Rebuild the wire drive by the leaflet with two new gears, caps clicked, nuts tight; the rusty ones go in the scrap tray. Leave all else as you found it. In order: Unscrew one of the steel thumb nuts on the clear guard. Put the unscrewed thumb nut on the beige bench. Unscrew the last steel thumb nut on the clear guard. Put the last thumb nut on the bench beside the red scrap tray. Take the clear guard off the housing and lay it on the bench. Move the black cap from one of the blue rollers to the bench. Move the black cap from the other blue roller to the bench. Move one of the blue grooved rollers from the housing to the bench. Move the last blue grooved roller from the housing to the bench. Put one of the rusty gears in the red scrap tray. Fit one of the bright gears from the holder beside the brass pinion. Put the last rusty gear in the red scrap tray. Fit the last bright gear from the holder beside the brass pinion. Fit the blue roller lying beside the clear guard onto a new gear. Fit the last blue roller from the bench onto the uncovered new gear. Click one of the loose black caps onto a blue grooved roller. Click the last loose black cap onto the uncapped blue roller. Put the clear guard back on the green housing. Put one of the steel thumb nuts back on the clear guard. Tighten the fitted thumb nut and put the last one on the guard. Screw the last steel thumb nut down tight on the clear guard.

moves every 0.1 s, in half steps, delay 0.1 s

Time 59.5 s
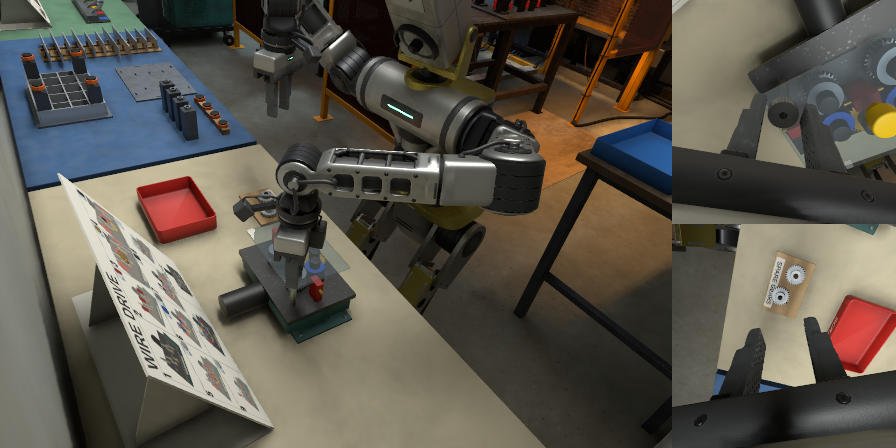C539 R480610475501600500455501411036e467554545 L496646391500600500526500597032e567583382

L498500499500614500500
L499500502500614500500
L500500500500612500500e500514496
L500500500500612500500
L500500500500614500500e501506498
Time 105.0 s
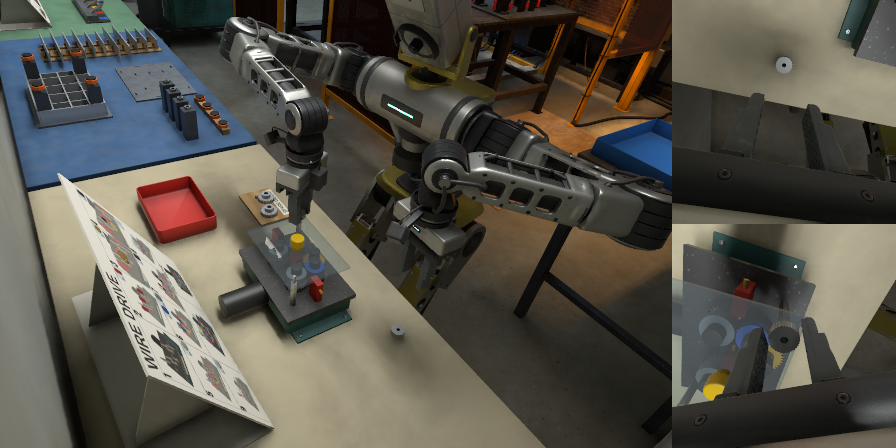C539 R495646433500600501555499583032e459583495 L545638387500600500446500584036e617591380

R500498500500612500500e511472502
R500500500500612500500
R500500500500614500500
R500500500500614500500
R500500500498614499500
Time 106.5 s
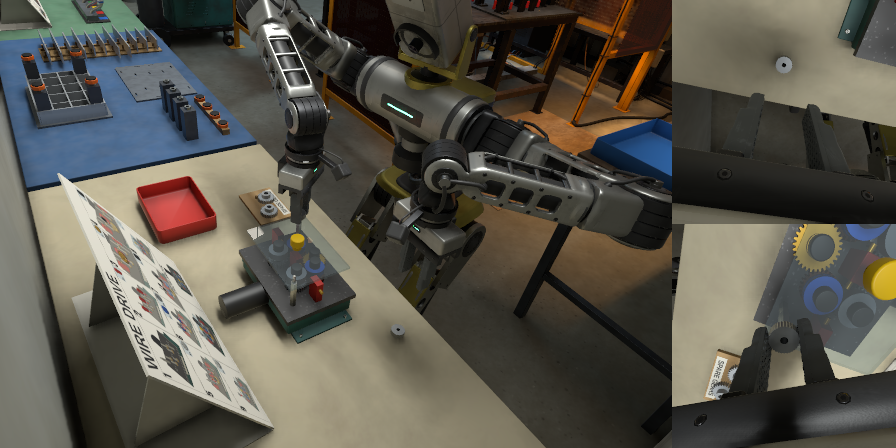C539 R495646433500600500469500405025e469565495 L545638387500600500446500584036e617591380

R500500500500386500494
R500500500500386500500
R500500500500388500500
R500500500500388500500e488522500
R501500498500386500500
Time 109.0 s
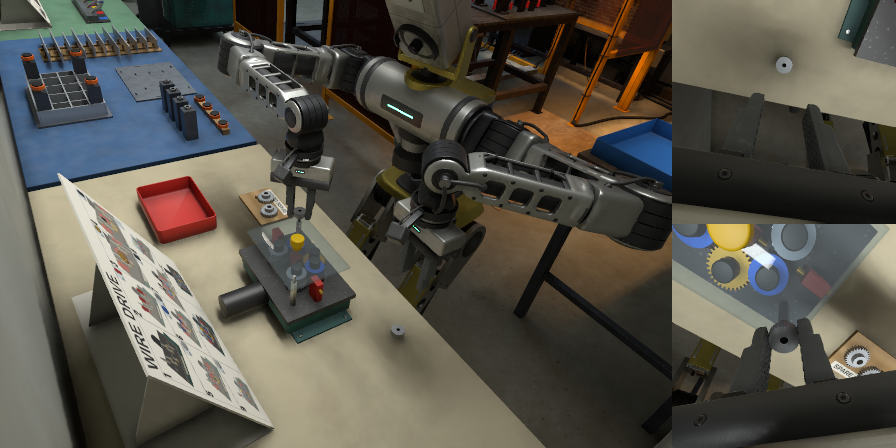C539 R495645433500600500401500516025e457590495 L545638387500600500446500584036e617591380

R500486500
R497474501
R485474502500502500500
R467484503500506500500 L494500501
R445500505500518500500 L469496516
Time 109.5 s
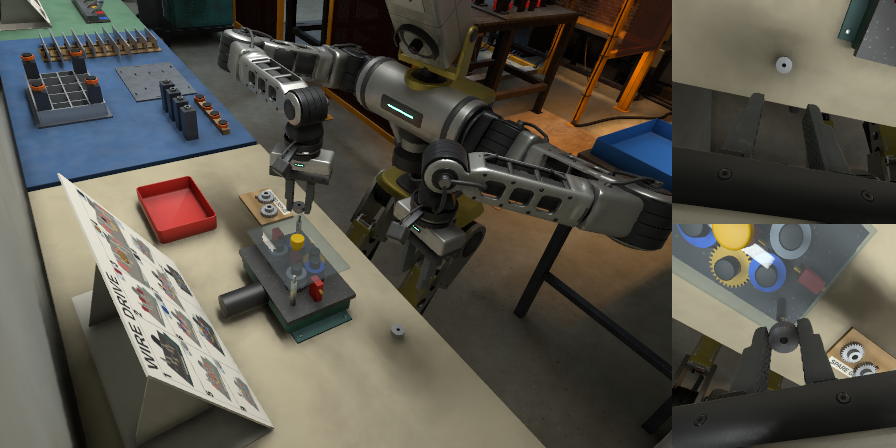C539 R494641433500600500401500516025e457589495 L545638387500600500446500584036e617591380

R429516507500530500500 L437490531
R424530508500536500500 L414488542
R426534508500536500500 L405488549
R429536507499536502500 L402488549e391462504
R429538507499538502500 L399490550
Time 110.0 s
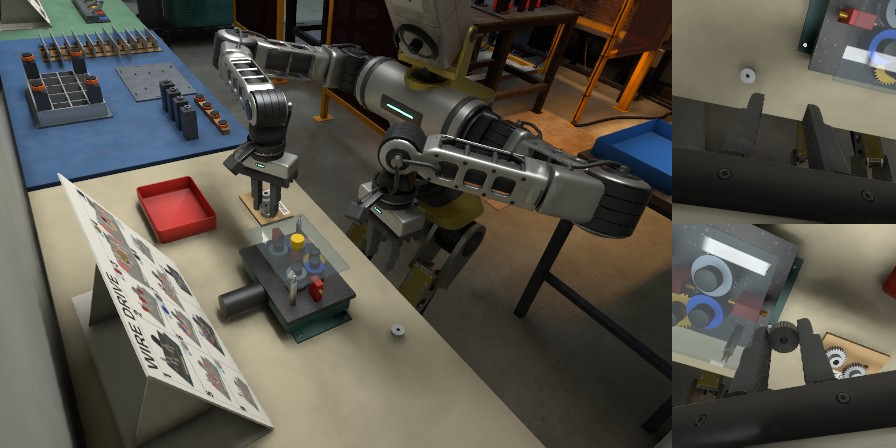C539 R476646435500600500409500541025e453592503 L529636395500600500446500584036e598585377

R429542507500538500500 L399494550
R432544506500536500500 L402498549
R436548507500536500500 L409504546499500502500
R439550506499536502500 L419512541e419494531
R442556506499536502500 L449520524
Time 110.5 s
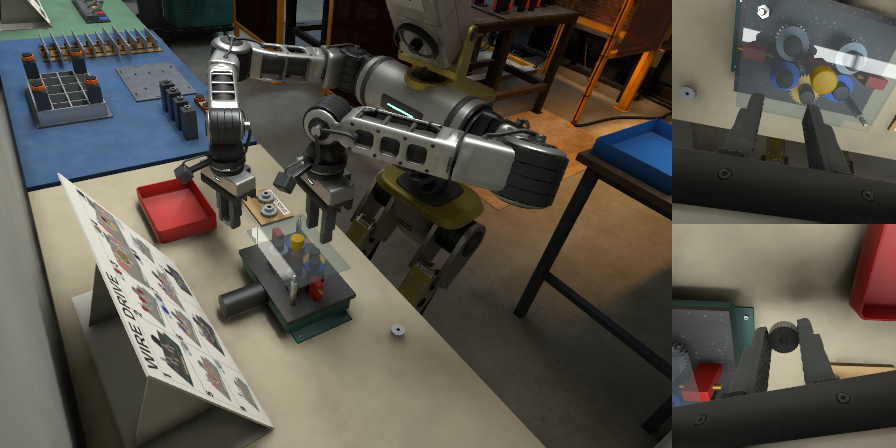C539 R458657437500600500428500569025e450598508 L502634408501600500446500584036e569579383

R452558505500534500500 L477526509
R470552502500522500500 L496520500
R487542501499510502500
R497524501 L500500500
hold
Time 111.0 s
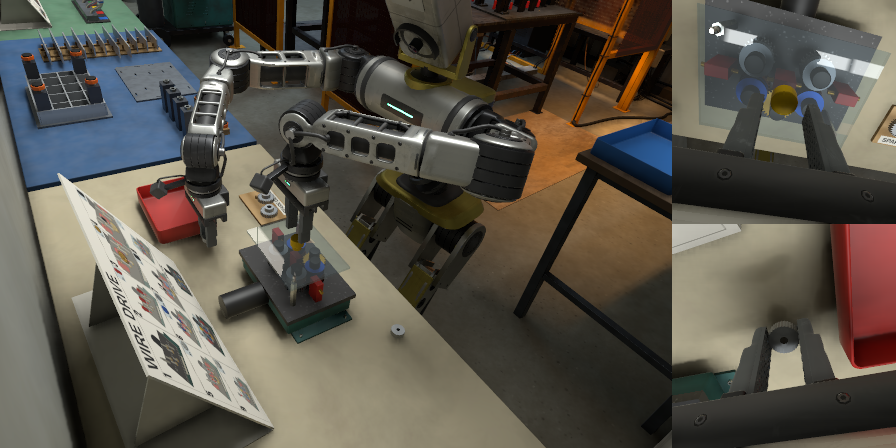C539 R448672438500600500447500585025e449605509 L495639412500600500446500584036e562580385

hold
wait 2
L502508501
R500502500 L502518501
R500508500 L502530501
R500514500 L500536500
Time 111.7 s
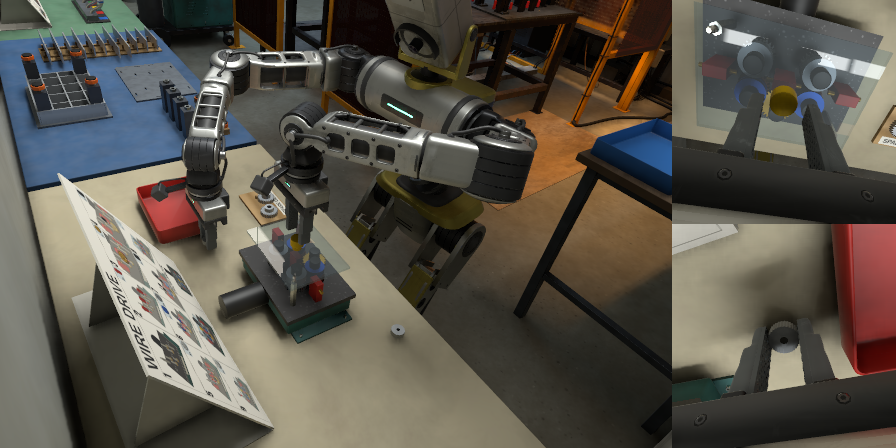C539 R448673438499600500447500585025e449605509 L495641412500600500446500584036e562581385

R500512500 L500526500
R500506500 L500512500
hold
hold
R500500500501500498511 L500500500500500500464
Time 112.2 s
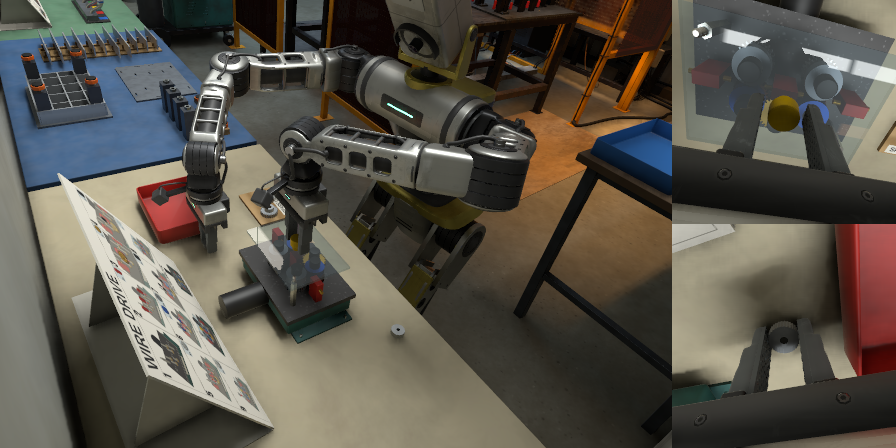C539 R448675438499600500447500585025e449607509 L495646412500600500446500584036e562584384

hold
hold
hold
L500496500
L500486500
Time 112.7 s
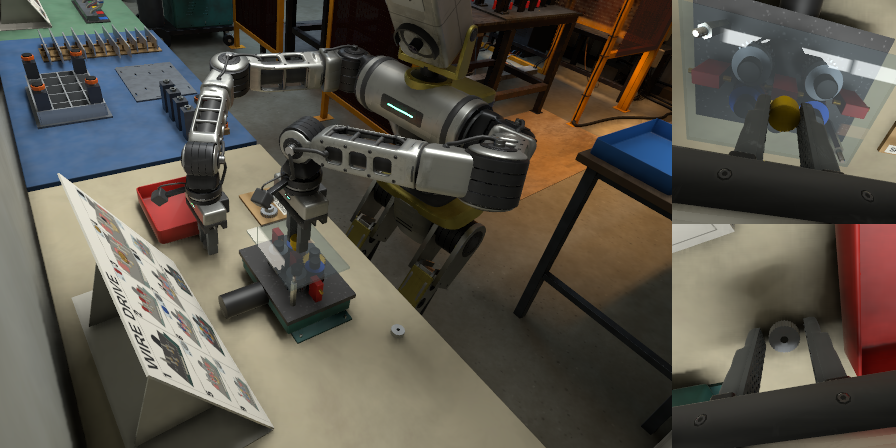C539 R448675438500600501447500585036e449607509 L495646412500600500446500584025e562584384

R500496500 L499472497
R503472499 L503460492
R512444496499500502495 L505456482
R536428488 L513460454e528484494
R561428479500500500500 L518470424e539492487
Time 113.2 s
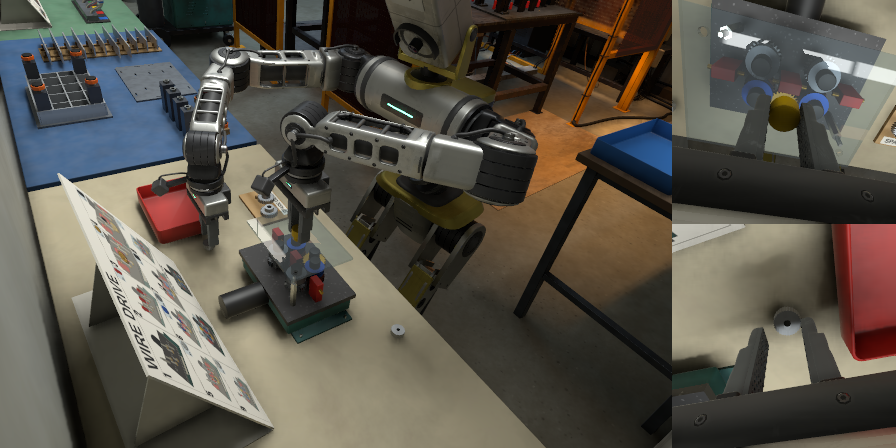C539 R450667437500600500447500585031e449604509 L496637409500600500446500584025e563581385

R578434474 L524484404e544504483
R585442471 L527494398e542512482
R589450472 L527502398e537514483
R592454471 L525510397e533516485
R593460469 L524522399e525522487
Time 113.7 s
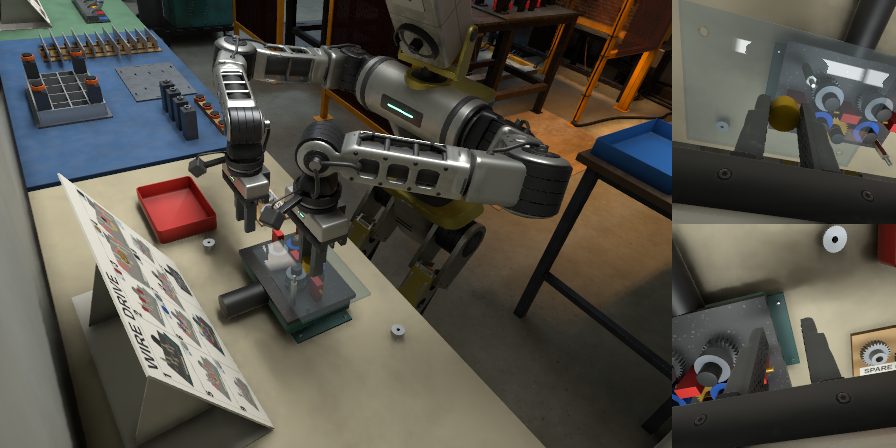C539 R471651430500600500447500585031e453595501 L503635383500600500446500584025e574582380

R594466468 L524532404e519524489
R588478470 L522544410e514528490
R575492475 L522556417e511530490
R546510484 L517572428e505536492
R519520493 L514582440e500540493
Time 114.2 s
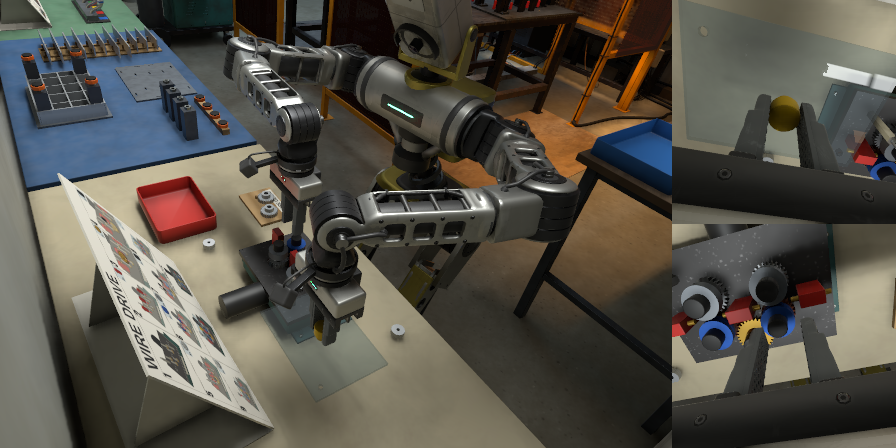C539 R494645423500600500447499585031e462590488 L509647359500600500446500584025e579589377

R503518499 L510590459e494542494
L506588475e493540496
L503570488e494528498
L500548496
R500500500 L499524502
